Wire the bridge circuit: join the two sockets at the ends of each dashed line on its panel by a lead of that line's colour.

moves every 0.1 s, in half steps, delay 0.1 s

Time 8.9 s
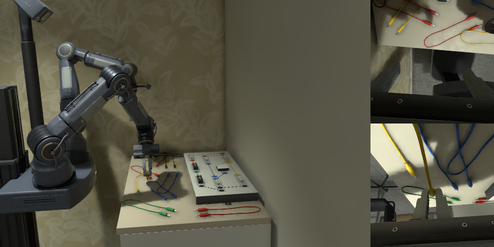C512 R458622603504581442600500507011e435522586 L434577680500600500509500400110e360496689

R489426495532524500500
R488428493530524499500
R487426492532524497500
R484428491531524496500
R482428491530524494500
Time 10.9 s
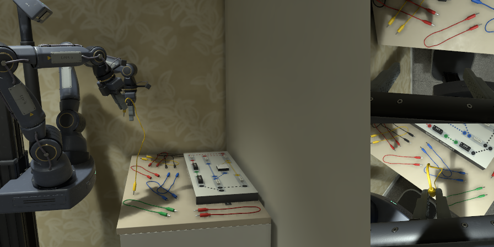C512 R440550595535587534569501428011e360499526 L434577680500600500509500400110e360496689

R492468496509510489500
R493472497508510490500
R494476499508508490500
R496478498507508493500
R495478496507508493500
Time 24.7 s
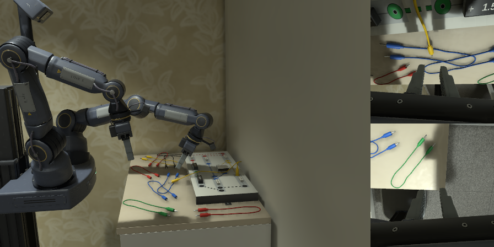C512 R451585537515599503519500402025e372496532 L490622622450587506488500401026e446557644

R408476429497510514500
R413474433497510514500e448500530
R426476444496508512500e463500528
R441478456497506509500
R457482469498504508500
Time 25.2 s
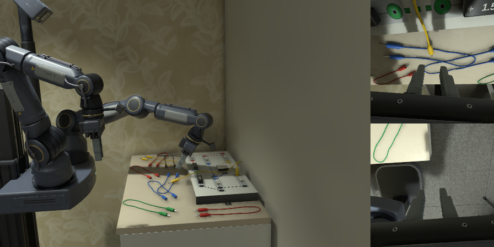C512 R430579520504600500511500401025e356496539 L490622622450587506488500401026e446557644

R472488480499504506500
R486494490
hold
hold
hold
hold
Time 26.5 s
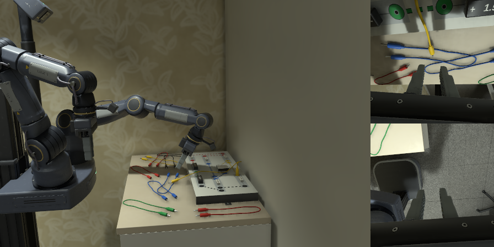C512 R425577516501600500509500400025e353496541 L490622622450587506488500401026e446557645

L492468503498490501500
L485486506498486501500
L478520510499484503500
L480544509499484503500
L486554507499486503500
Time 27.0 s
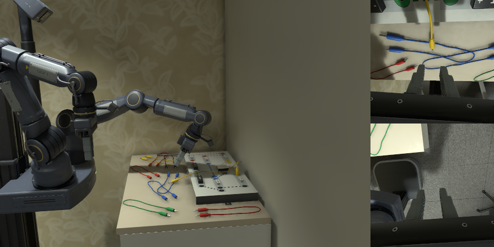C512 R425577516501600500509500400025e353496541 L487620623449586501497500400026e446551649

L491546504500490500500
L494530502500492500500
L497512499
hold
hold
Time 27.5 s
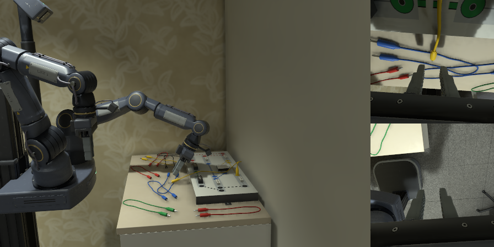C512 R425577516501600500509500400025e353496541 L485630624448585497506500400026e447554651

hold
L499518503
L501536502
L498538501
L498522501501500497500
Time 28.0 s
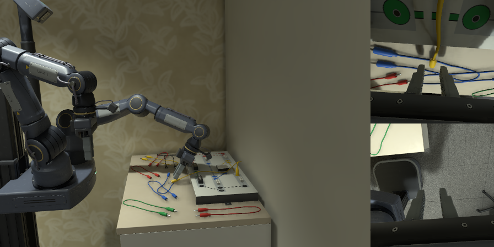C512 R425577516501600500509500400025e353496541 L486635623448585497506500400026e447557651

L498510501
L498502501
hold
hold
L498498501500500500474
hold
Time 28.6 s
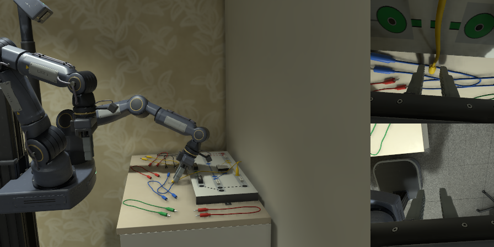C512 R425577516501600500509500400025e353496541 L486638623449586497506500400026e448558651

hold
hold
hold
hold
L498494501
L499472503500500493500
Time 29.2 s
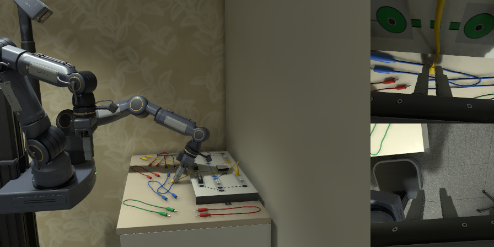C512 R425577516501600500509500400025e353496541 L486638623449586497506500400011e448558651

L501446504501500487500
L507420507499500481500
L514406510500500478500
L526400516500500476500
L535404522502500474500
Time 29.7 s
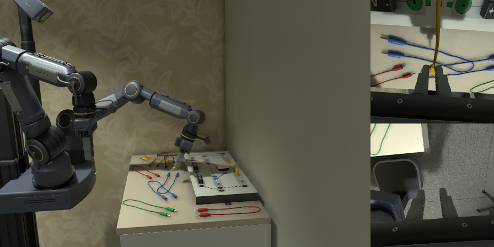C512 R425577516501600500509500400025e353496541 L488620625462592498506500400011e443542654

L546408529504498473500
L556414532502498472500
L566422537502500472500
L573430543501500470500
L580440547501500470500
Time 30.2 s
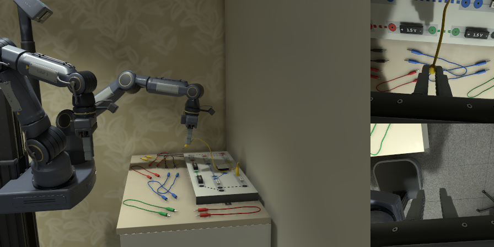C512 R425577516501600500509500400025e353496541 L503597633486599499506500400011e437530657

L585450551501500470500
L592462553503498469500
L593474555502498467500
L596488556502500467500
L594504557504500466500
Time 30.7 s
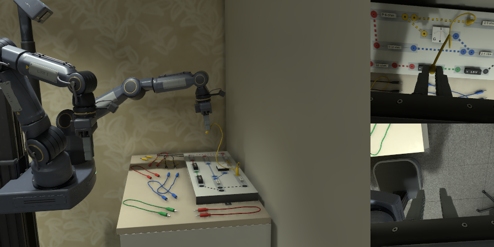C512 R425577516501600500509500400025e353496541 L527587647514599501507500400011e441538657

L589524556502498464500
L582536553502498464500
L560540539502500472500
L537542526503500479500
L522538519500498483500
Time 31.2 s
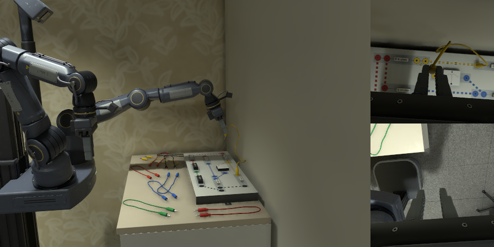C512 R425577517501600500509500400025e353496541 L548595659540591504508500400011e446551660

L518542516500500483500
L514560517501500480500
L507580517502500474500
L496586512503500476500
L489572505501500480500
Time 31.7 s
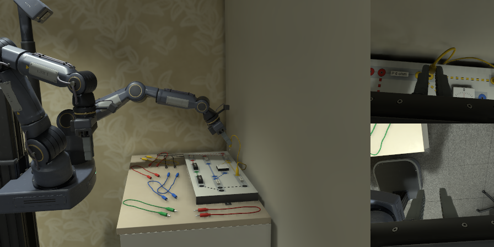C512 R425577517501600500509500400025e353496541 L552611664557582505508501400011e443543667

L488550501500498486500
L490532500499498491500
L493516500499500496500
hold
L498498501
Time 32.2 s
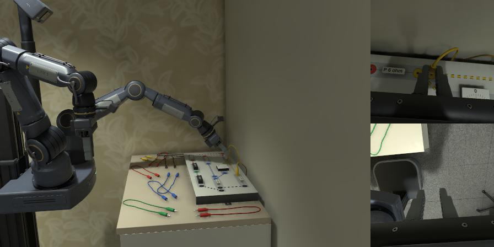C512 R425577516501600500509500400025e353496541 L550622664564576506509500400011e443541666

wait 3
L497500499
L497504499
L499508498
L499510498
L498510501
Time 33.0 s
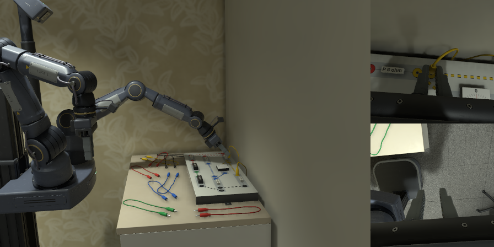C512 R425577516501600500509500400025e353496541 L550623664564577506509500400011e443542666

L498510501
L498510501
L497512499
L497516499
L496522501
